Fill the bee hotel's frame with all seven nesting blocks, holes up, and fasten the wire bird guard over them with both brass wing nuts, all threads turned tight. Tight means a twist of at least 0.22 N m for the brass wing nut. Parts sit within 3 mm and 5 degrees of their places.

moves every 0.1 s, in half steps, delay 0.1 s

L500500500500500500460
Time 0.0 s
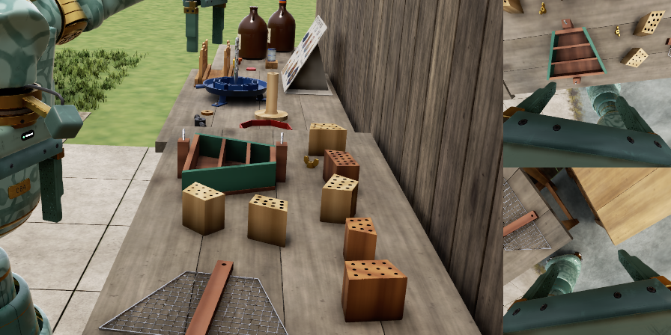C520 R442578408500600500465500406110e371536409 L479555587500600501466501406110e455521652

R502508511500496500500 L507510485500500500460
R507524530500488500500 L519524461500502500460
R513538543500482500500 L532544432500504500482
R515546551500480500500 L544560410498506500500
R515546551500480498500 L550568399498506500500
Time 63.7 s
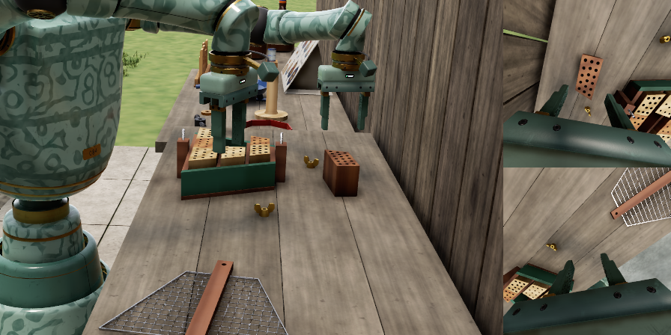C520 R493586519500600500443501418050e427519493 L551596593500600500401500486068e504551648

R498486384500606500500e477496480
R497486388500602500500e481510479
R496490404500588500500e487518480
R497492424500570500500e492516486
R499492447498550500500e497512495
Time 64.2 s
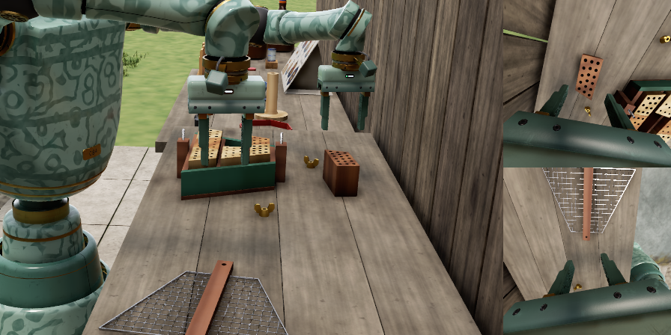C520 R493584490500600501400500494050e421519487 L551596593500600500401500486068e504551648

R500496467498532500500e501510496
R499498484498514500500
R499498496500504500500
hold
hold
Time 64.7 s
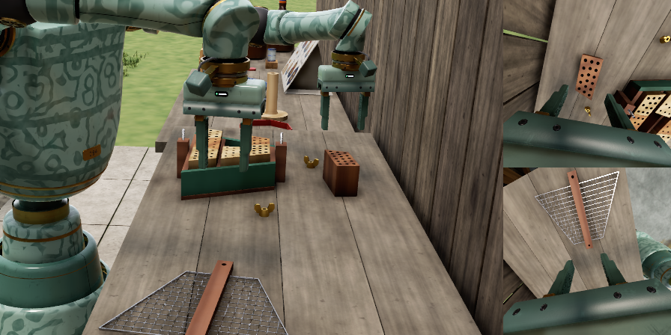C520 R493583484500600500401500515050e420521486 L551596593500600500401500486068e504551648

hold
R498500500
L501512496
L502538488502500500500
L502556486
L500560488
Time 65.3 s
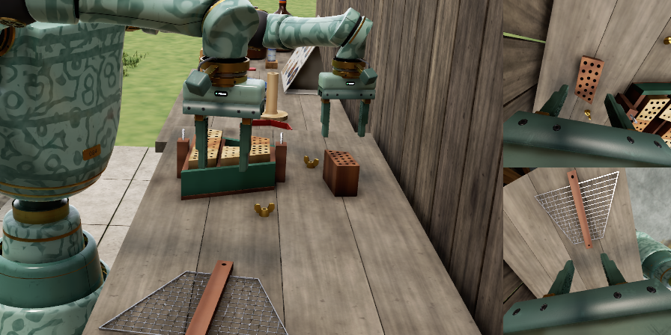C520 R492583484500600500401500515050e420521486 L552602591500600501401500486068e504553646

L501552494
L500540498
L500524502
hold
hold
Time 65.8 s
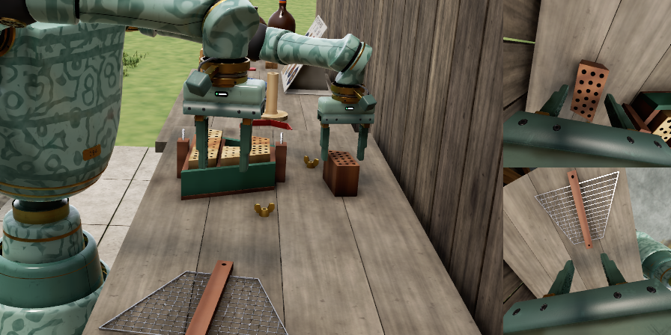C520 R492583484500600500401500515050e420521486 L552613590500600501401500486068e502559643

L498500500
L498500500500500500460
L498498500500500500460
L500498500500500500460
L500498502500500500490
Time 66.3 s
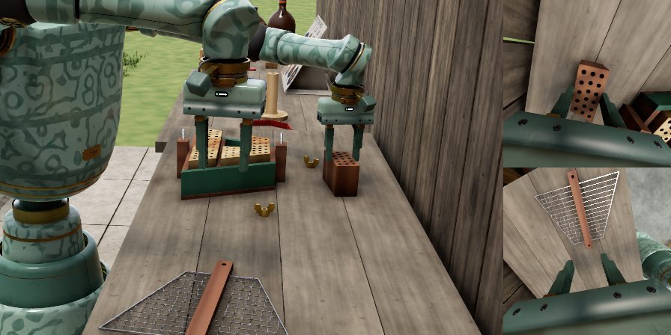C520 R492583484500600500401500515050e420521486 L552613590500600501401500486048e502559643

L500498502500500500490
L498498500500500500490
L498498500
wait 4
L500470502
L500442502
L498422500
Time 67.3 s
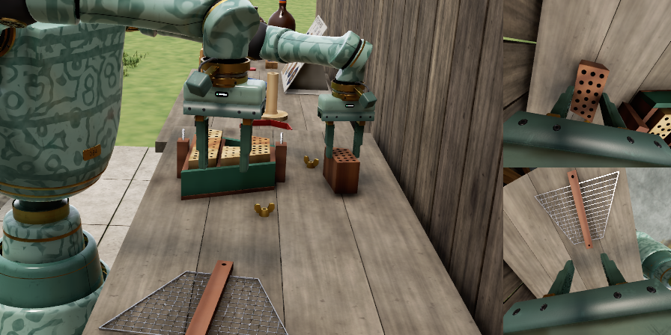C520 R493583484500600500401500515050e420521486 L552609590500600501401500486048e502558643

L498418500
L498416500
L498424500498502500500
L498442502
L500462502500500500500
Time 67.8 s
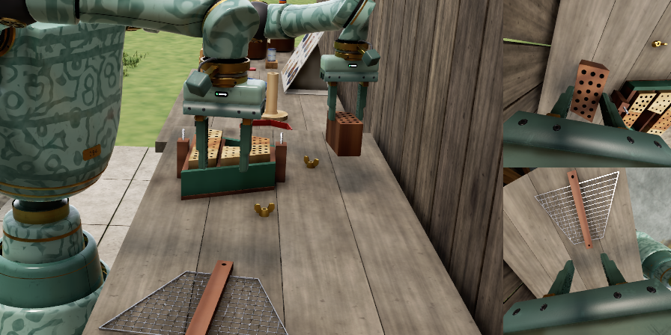C520 R492583484500600500401500515050e420521486 L552589590500600500401500487048e504548644

L500480500
hold
hold
hold
R496524485
R494554466
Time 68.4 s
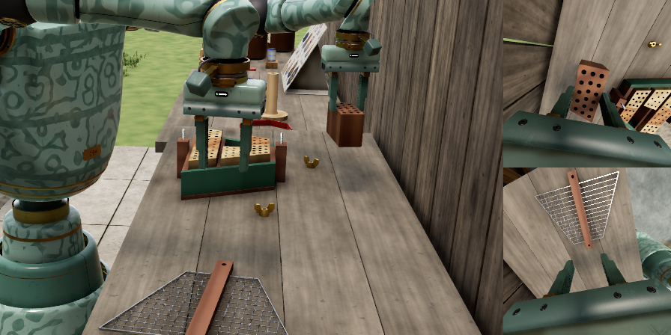C520 R492583484500600500401500514050e420521486 L552586590500600500401500487048e504545643

R490582450
R490596439 L498498500
R489602437
R488600439
R490588452
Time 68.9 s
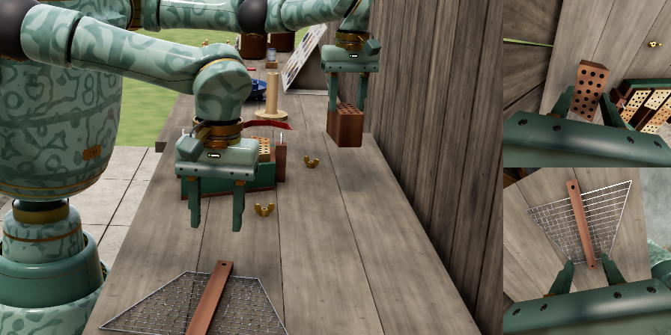C520 R490604471500600501401500515050e421535483 L552586590500600500401500487048e504545643

R494574466
R497564481
R499558492
R500544498
R500530500498500500460
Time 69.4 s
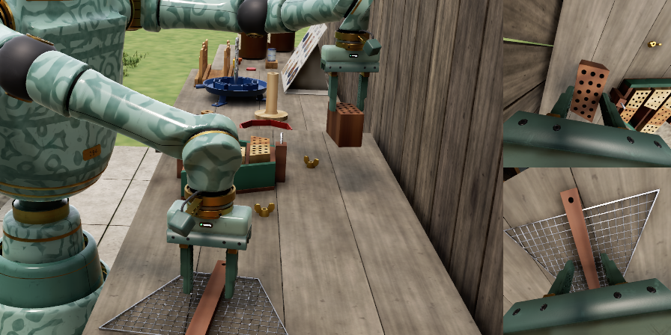C520 R489625463500600501401500514050e424548485 L552586590500600500401500487048e504545643

R500514502498500500460
R498504502500500500460
hold
hold
hold
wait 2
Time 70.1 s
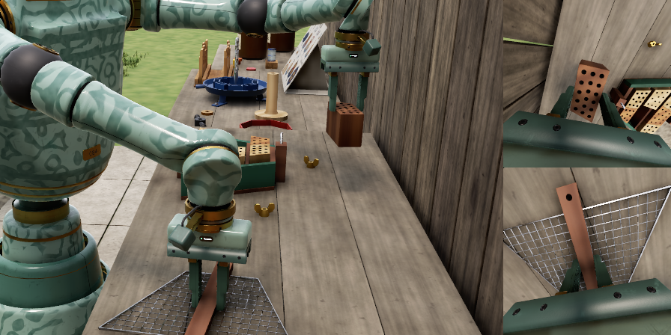C520 R489628463500600500401500515025e424551486 L552586590500600500401500487048e504545643

R500470500e494476497
R500436500e488456490
R498404502e484442485
R495392503500498500500e482440487
R497384504500496500500e487440492
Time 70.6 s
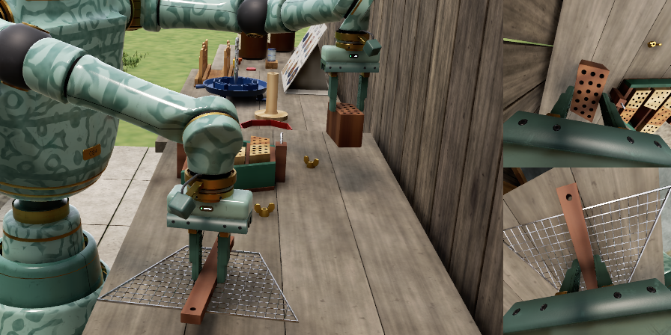C520 R489614463500600500401500514025e422543484 L552586590500600500401500487048e504545643

R497390506500488500500e487446496
R497416518500464500500e489460496
R495446530500438500500e487474494
R493470539500418502500
R490484545500404502500
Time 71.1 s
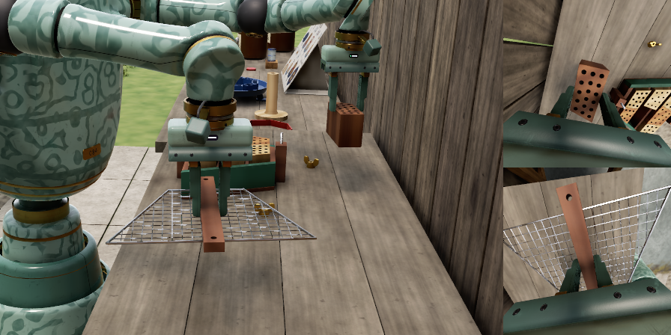C520 R488593467500600500402500481025e418531482 L552586590500600500401500487048e504545643

R492494547500398500500
R492498547500398500500
R492498547500398502500
R492498547500396502500
R489500549500396500500
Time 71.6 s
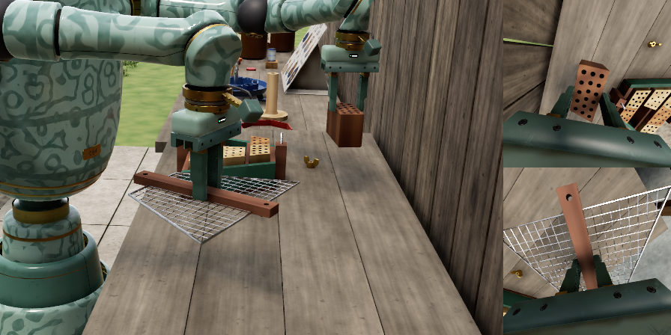C520 R487591479500600499458499409025e414533479 L552586590500600500401500487048e504545643

R491498549502398500500
R492498547500398500500e498512498
R492498547500396500500e502508500
R489500549500396500500
R491498549500396500500
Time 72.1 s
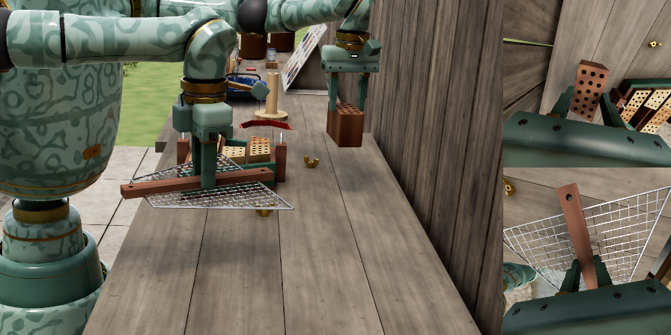C520 R485591492500600500551500414025e413536478 L552586590500600500401500487048e504545643

R492500547500396502500
R492498547500396502500 L494498499
R491500549500396500500 L468498495500506500500
R491498549500398500500 L435496487500512500500
R490498547500398500500 L400496481500518500500
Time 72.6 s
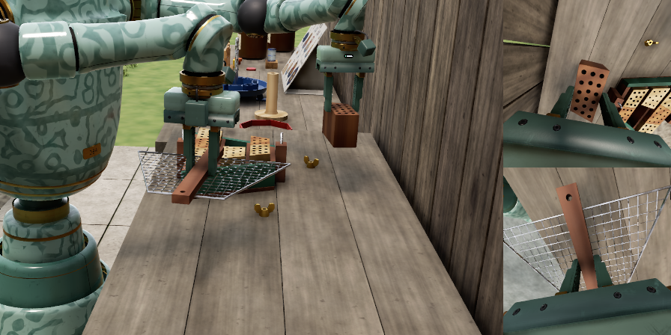C520 R483592505500600500600500493025e415541479 L548586589500600500401500490048e504545645

R490498547500396500500 L377496475500520502500
R492500547500396500500 L363498472500522502500
R492500547500400500500 L363496470500524502500
R493500541500412500500 L377496475500522502500
R494498534500426500500 L396498478502518502500
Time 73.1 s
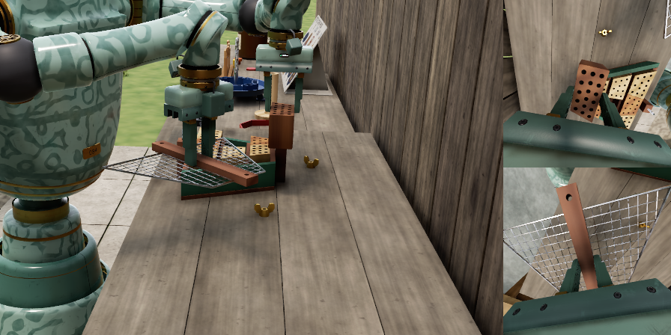C520 R481592517500600500564500577025e419547482 L516585582501600500400501509048e505546653

R496498524502448500500 L427498485502514502500
R495498515502468500500 L455498490500508502500
R496498510500486500500 L477496494
hold
R500498500500500500500
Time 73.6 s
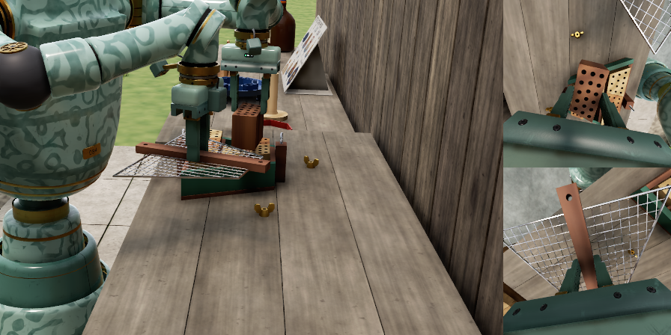C520 R480592522500600500534500594025e421550483 L502585579500600500402500517048e505544651

hold
hold
B499500501
B493503511
B483509528
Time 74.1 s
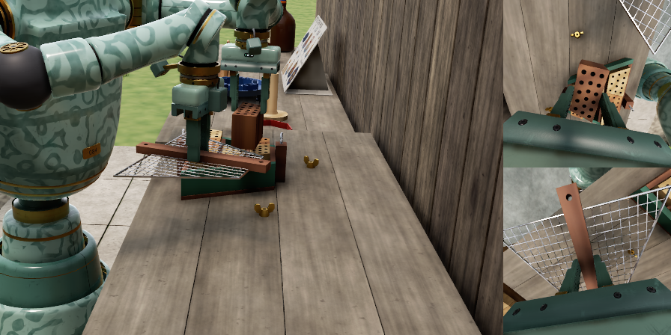C520 R480592522499600500534500594025e421550483 L502585579500600500401500517048e504544651

B474513544
B470514549
B474513543
B484508526
hold
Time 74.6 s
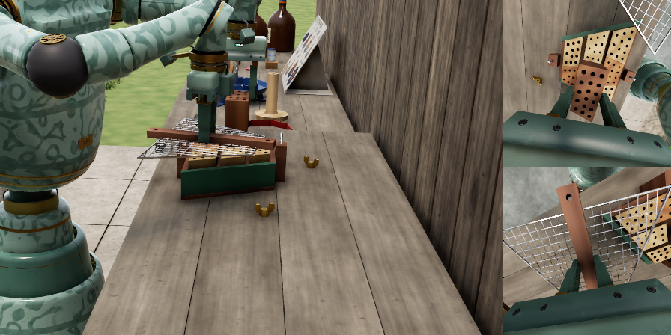C520 R482591550500600500519500598025e429550500 L495585609500600499400500502048e489544678

L503502494
hold
hold
hold
hold
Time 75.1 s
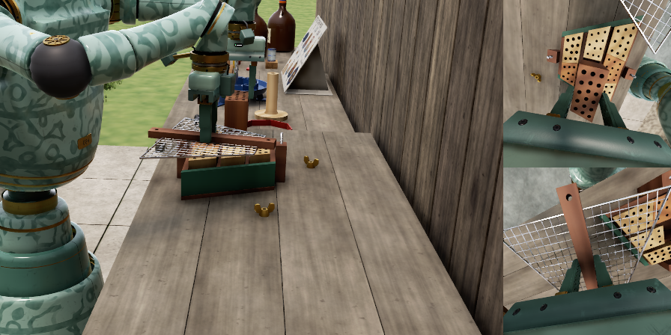C520 R482591550500600500519500598025e430550502 L495585610500600500400500502048e487544680

hold
hold
hold
L498514502
L496528499
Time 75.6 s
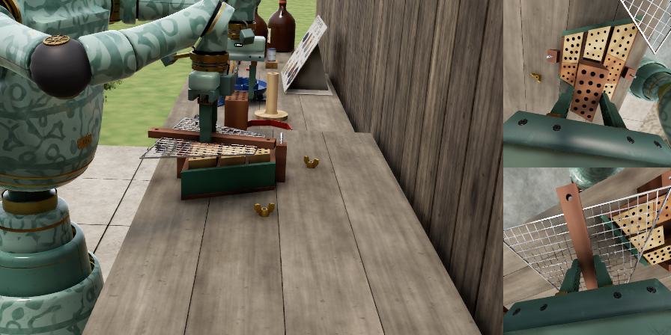C520 R483592550500600500519500598025e430550502 L495586610500600500400500502048e487544680

L496522499498500500500
hold
hold
hold
hold
L500516502502500498500
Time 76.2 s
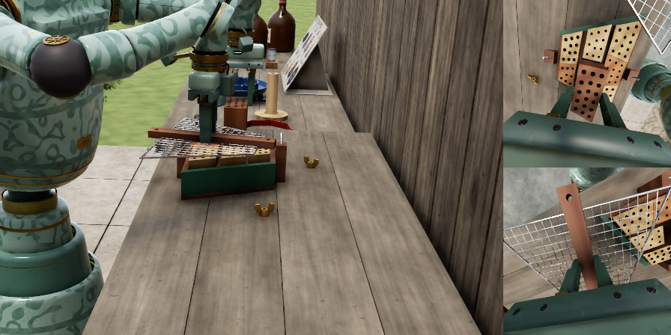C520 R483592549500600500519500598025e430550502 L495590609500600499400500502048e486547681

L500532502504500499500
L498536500
L498532500
L498534502
L500538502
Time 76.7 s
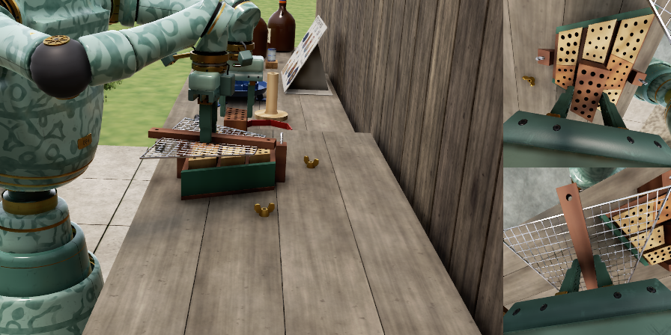C520 R483592549499600500519500598025e430550502 L495597609501600501400501502048e486552680

L500542502
L500540502e492538501
L500532502e494532501
L500524502500500498500
L500512502
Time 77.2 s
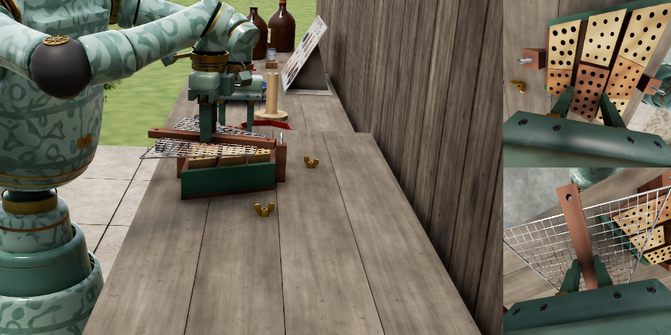C520 R483592549500600500519500598025e430550502 L495607610500600501400500502048e484561681

hold
hold
L500500502500500500510
L500500502502500500505
hold
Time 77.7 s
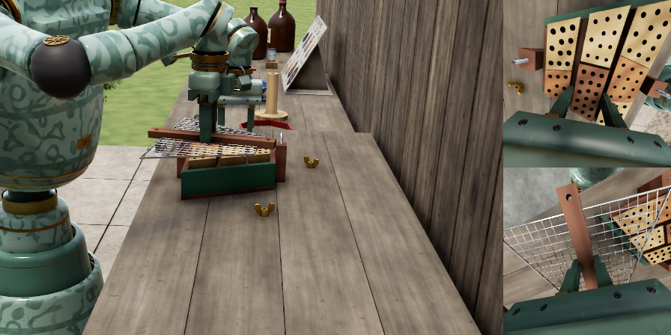C520 R483592549500600500519500598025e430550502 L495609610501600500400501501058e484562681

hold
hold
hold
L498470500
R499498506 L502442502498502500500
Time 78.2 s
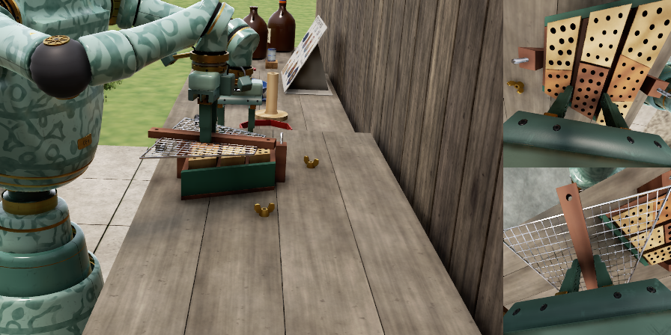C520 R483592549499600500519500598025e430550502 L495609610501600501400501501053e484562681

R504498533500496500500 L517426517498508500500
R510498569500492500500 L536428537500516502503
R516498606500490500500 L562454562500526502500
R520498631500488498500 L582482579500536500500
R520498642500486498500 L591498587500540500500e486526544
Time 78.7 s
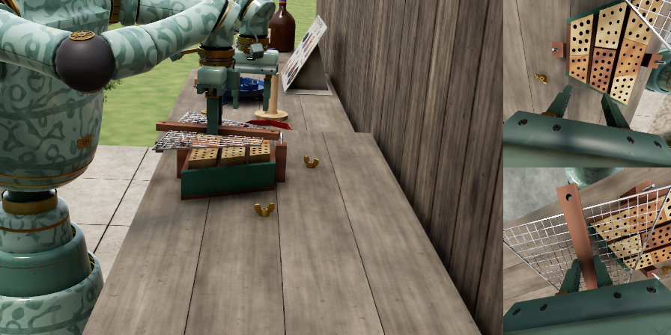C520 R485592566499600500513500599025e437549510 L505594619500600500401500516056e485552686

R520500640500486498500 L592500587500540498500
R517506623500488498500 L592500589500540498500
R513514600500490498500 L591500587500538498500
R507522562 L578500574501534496500
R503526527 L563500560501528496500
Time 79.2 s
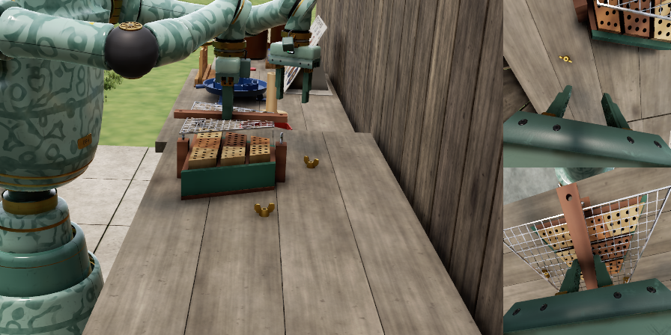C520 R490594598500600499502501600025e450549537 L529593642499600499414499550056e483556695

R501518506 L544498540502518498500
R498506502500498500500 L526500523502510498500
L512500510
L503500505500502498500
hold
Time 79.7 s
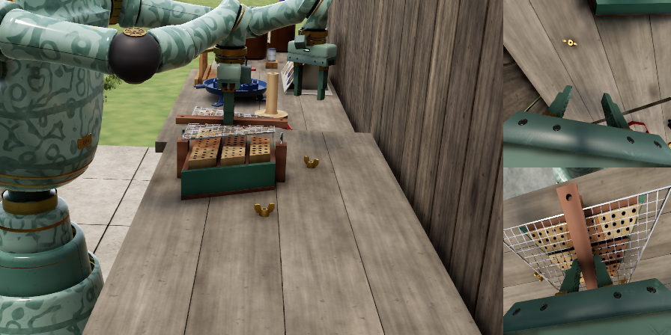C520 R490597600500600500501500600025e451552540 L538594650500600500421500561056e483557694

hold
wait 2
R500508500
R502518498
R502522500e497526504
R500520500
